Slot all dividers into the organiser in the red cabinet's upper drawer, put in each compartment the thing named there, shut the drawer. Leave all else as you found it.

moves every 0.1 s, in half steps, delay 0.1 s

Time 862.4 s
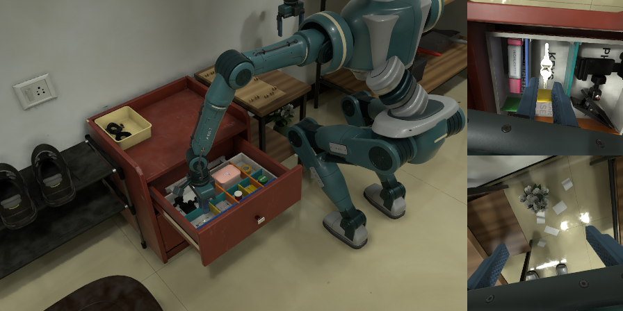C540 R550701708500600500583500556110e620639680 L459753489499600500454500589016e492633500

L535466511502560499500e524460478
L537466510500562500500e522458486
L535466511500562500500
L533464512499560498500
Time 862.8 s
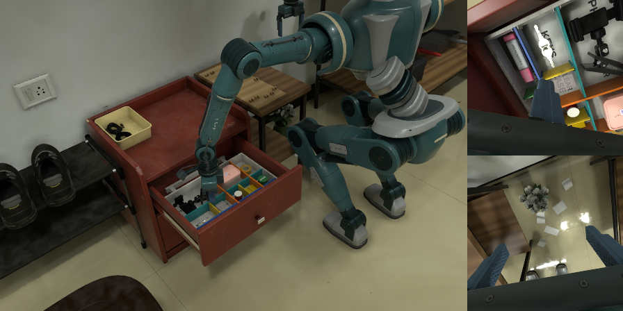C540 R550701708500600500583500556110e620639680 L467745491499600500499500600000e497624495

L535466511499560498500
L535466511502562499500
L535466511502560499500
L535464511500560500500
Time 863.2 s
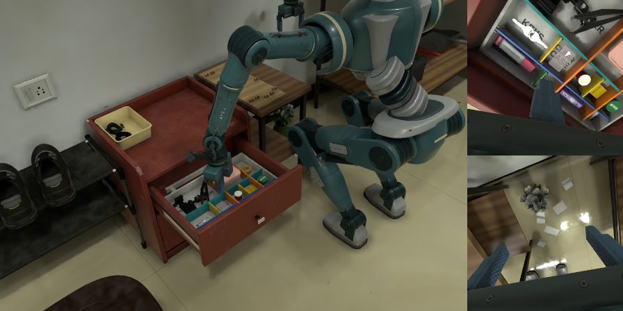C540 R550701708500600500583500556110e620639680 L474738494500600500543500590000e502615494

L532466510500558500500
L527474508500546500500
L519482506499532498500
L509490504499518498500
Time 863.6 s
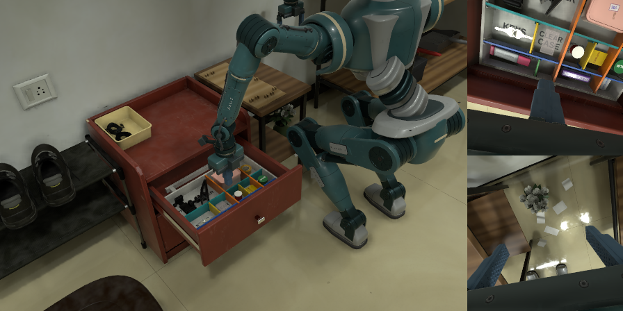C540 R550701708500600500583500556110e620639680 L480732495499600500572501569000e508607492

hold
L500500500
hold
L503500496503498501500
L515498481507500505500
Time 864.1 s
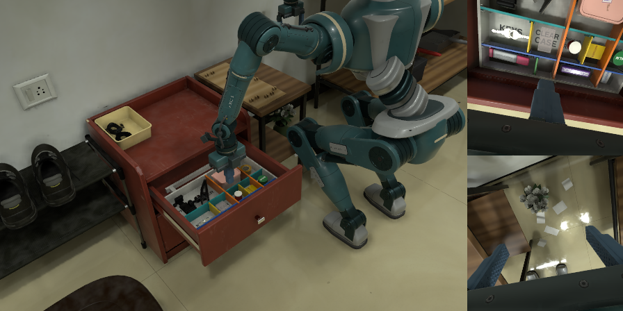C540 R550701708500600500583500556110e620639680 L481731496500600500577500563000e509606492

L529496462512500510500
L545494440517500516500e601508430
L557496424524500519500e642524417
L561510424525500521500e659554420
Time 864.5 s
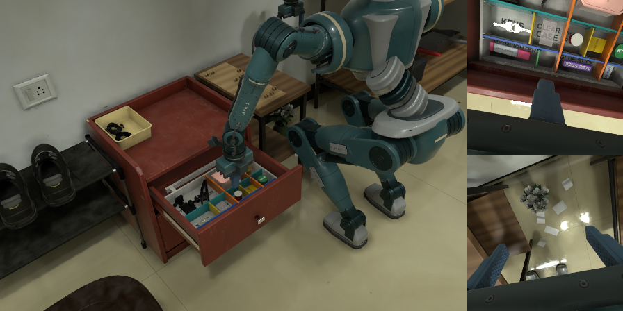C540 R550701708500600500583500556110e620639680 L487730488493599508577500564000e522607482

L556532439523500517500e640576439
L534558466515502510500e572578464
L510574490
L489558513
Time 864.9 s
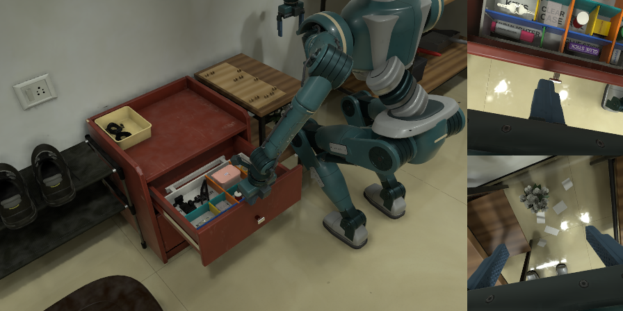C540 R551701708500600500583500556110e620639680 L499736475480595524577500564000e549621469

L477528528
L461510546
L447504562
L431502580501500502500
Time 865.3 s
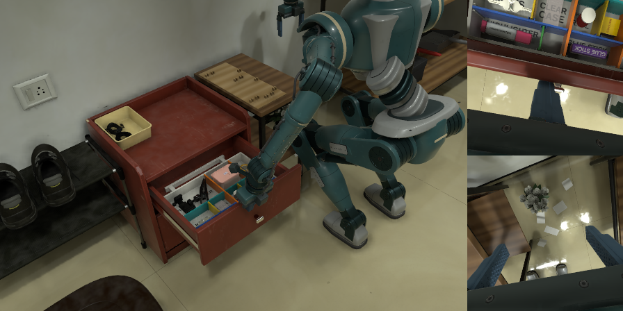C540 R550701708500600500583500556110e620639680 L495745480481595524577500564000e541627469

L428500586
L426500591
L426500591
L427500593
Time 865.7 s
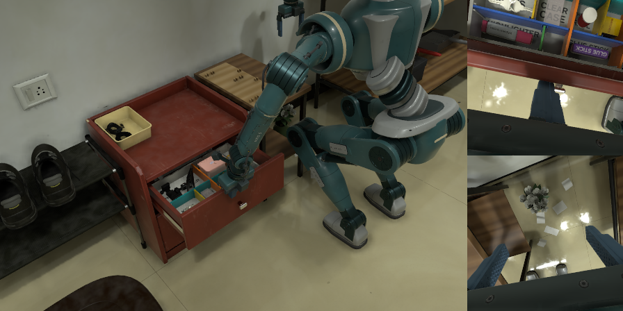C540 R550701708500600500583500556110e620639680 L480745497481595523577500564000e521625476

L427500593
L430500590
L434500585
L446500572
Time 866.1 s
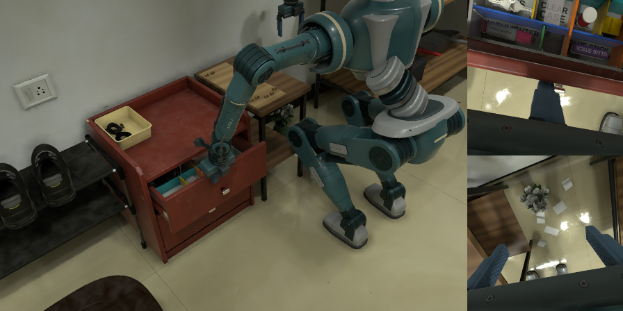C540 R550701708500600500583500556110e620639680 L465745515481595523577500564000e503624489

L458500557503500501500
L465500546
L466500543
L469500539e481506524
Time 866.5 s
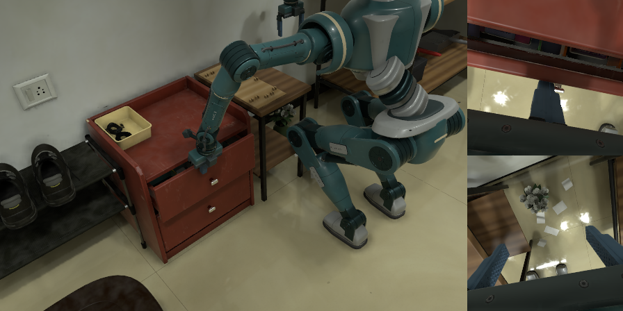C540 R550701708500600500583500556110e620639680 L456745526481595523577500564000e495626497

L473500535
L483500523
hold
hold
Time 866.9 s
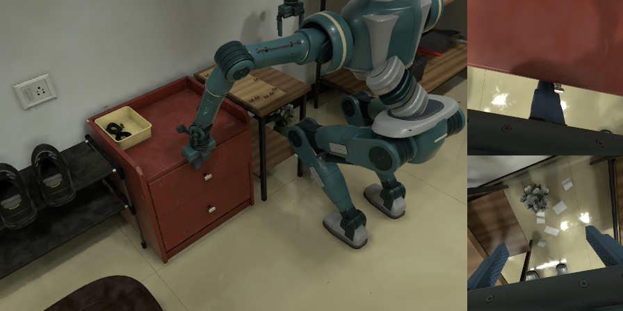C540 R550701708500600500583500556110e620639680 L450745534481595524577500563000e491628501

hold
hold
L499500503
L497500504
hold
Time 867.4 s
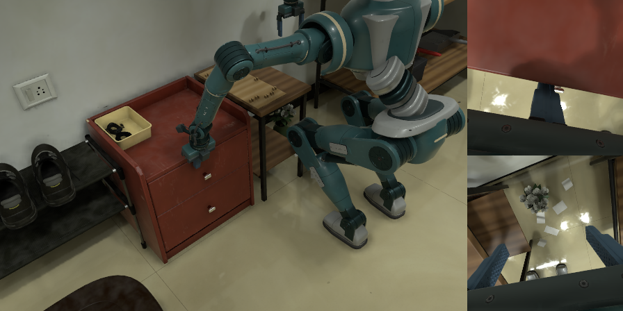C540 R550701708500600500583500556110e620639680 L450745534481595524577500563000e491628501

L497500504
L497500504
hold
L497500504
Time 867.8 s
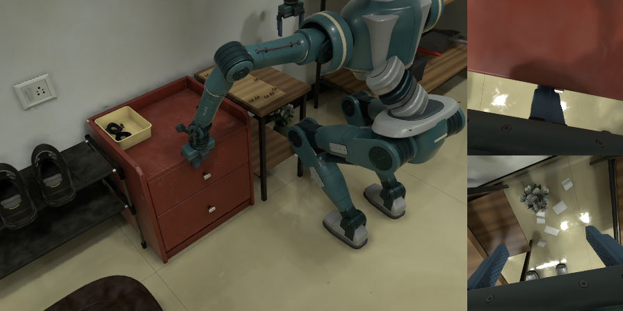C540 R550701708500600500583500556110e620639680 L449745535481595524577500563000e491628501

hold
L496500505
hold
L500500500500500500500
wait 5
L512492484501498502500
L528484467501498502540
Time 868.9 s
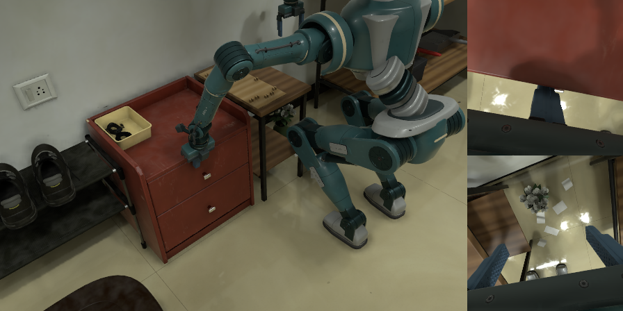C540 R550701708500600500583500556110e620639680 L449745535481595524577500563000e491628501

L538472457497500499540
L543460457494500494540
L550440453490500490540
L551426452487500489539
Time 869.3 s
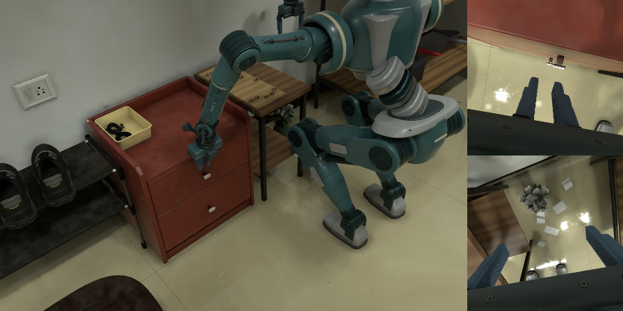C540 R550701708500600500583500556110e620639680 L457739527482596522577500564021e496620498

L541436462488500490500
L530458475492500493500
L516480487
hold
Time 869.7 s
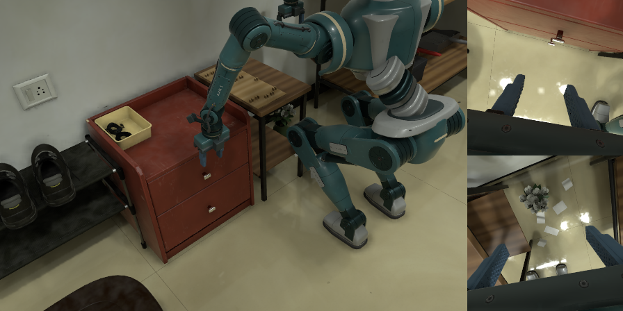C540 R550701708500600500583500556110e620639680 L466725518488598514577500564060e503605498

hold
L500502500499500498500
L500500500
hold
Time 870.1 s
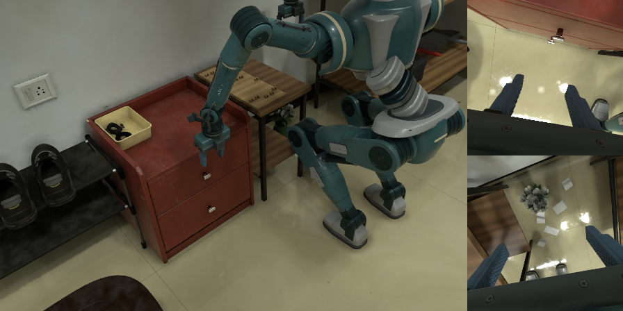C540 R550701708500600500583500556110e620639680 L467725518489598513577500564060e504605498

hold
hold
hold
hold
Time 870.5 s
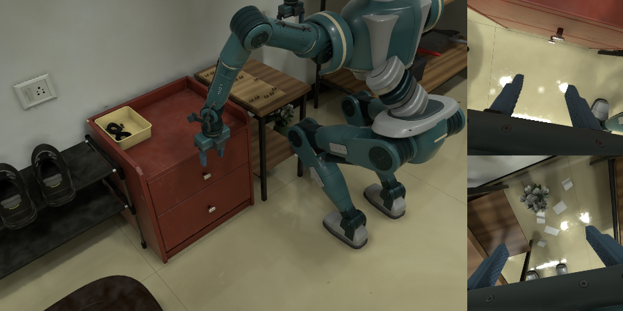C540 R550701708500600500583500556110e620639680 L466725518489598513577500564060e504605498

hold
hold
hold
hold
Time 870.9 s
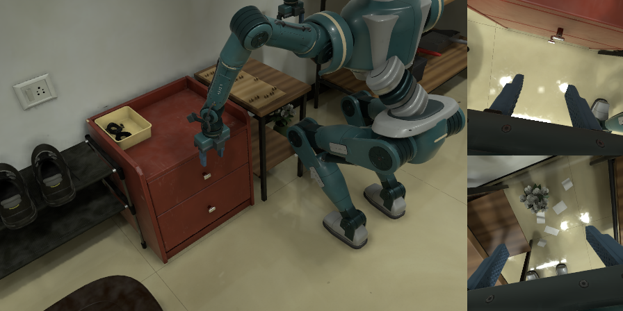C540 R550701708500600500583500556110e620639680 L466725518489598513577500564060e504605498

done
